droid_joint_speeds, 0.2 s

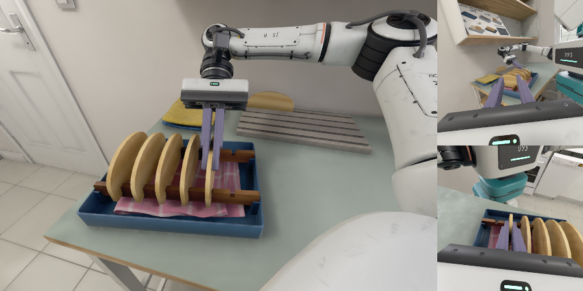R joints 121 51 -118 90 -23 99 -102, 348 -190 95, -57 50 -66, 66 75 0, 7. L joints 107 56 -116 73 13 83 81, 492 178 179, -13 -99 -1, -99 13 0, 35. Torso joints 132. Base. Head -37 38. Camera 139 -52 334, 63 -47 -61, -60 -80 0

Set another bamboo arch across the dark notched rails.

[0.00, 0.00, 0.00, 0.00, 0.00, 0.00, 0.00, 0.82, 0.00, 0.00, 0.00, 0.00, 0.00, 0.00, 0.00, 0.73, 0.000, 0.000, 0.000, 0.00, 0.00, 0.00]
